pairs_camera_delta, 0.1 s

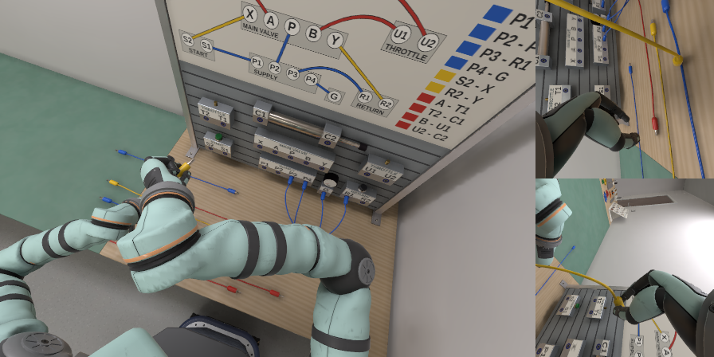R -152 -13 442, 20 -17 96, -73 -68 4, 1, tips 13 31 104, 13 52 106, 6 38 53. L -324 64 741, -39 -4 92, -85 41 -34, 13, tips 13 -22 104, 13 -59 106, 5 -37 62. Base. Camera 809, 11 -49 -86

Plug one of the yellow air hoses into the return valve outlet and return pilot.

R: position x=+35 y=+31 z=+27 rotation rx=-10.8 ry=+0.3 rz=+4.6 grip=-1 thumb thumb_x=+1 thumb_y=+12 thumb_z=-4 index index_x=+2 index_y=-14 index_z=-5 middle middle_x=+0 middle_y=+0 middle_z=+1 | L: position x=-1 y=+0 z=+0 rotation rx=+0.0 ry=-0.1 rz=+0.0 grip=+1 thumb thumb_x=+0 thumb_y=+0 thumb_z=+0 index index_x=+0 index_y=+0 index_z=-1 middle middle_x=+0 middle_y=+0 middle_z=+0 | base forward=+0 left=+0 turn_left=+0.0
